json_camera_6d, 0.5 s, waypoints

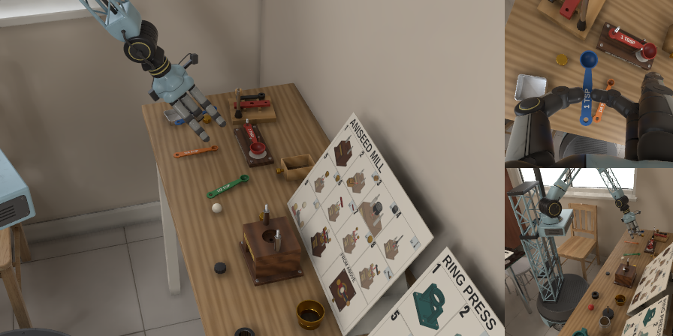R -160 -146 1858, 43 62 66, 53 42 -74, 9, tips 0 -19 159, 30 103 173, 0 13 161, -30 106 171. Camera 1156, 1 -77 -64
{"arm": {"position": [-0.160, -0.146, 1.858], "rotation": [0.730, -0.667, 0.151, 0.532, 0.416, -0.737], "gripper": 0.009, "thumb": [0.000, -0.019, 0.159], "index": [0.030, 0.103, 0.173], "middle": [0.000, 0.013, 0.161], "ring": [-0.030, 0.106, 0.171]}}

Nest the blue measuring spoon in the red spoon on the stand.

{"arm": {"position": [-0.218, -0.139, 1.813], "rotation": [0.035, -0.649, 0.760, 0.933, -0.250, -0.257], "gripper": 0.000, "thumb": [0.000, -0.009, 0.152], "index": [0.030, 0.108, 0.170], "middle": [0.000, -0.003, 0.152], "ring": [-0.030, 0.097, 0.175]}}
